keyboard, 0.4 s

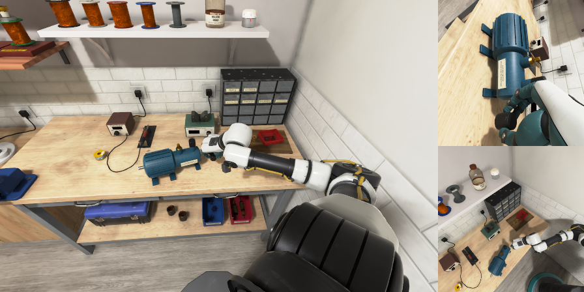R -13 551 530, 11 91 41, -96 0 26, 20, tips 15 30 124, 24 66 125, 6 64 125, -10 42 56, -22 42 51. Base. Head -46 42. Camera 1465, 1 68 73, 100 -2 0

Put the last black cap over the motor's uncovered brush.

> a37 r65 w11 k1 q7 x15 ring 0 1 -1
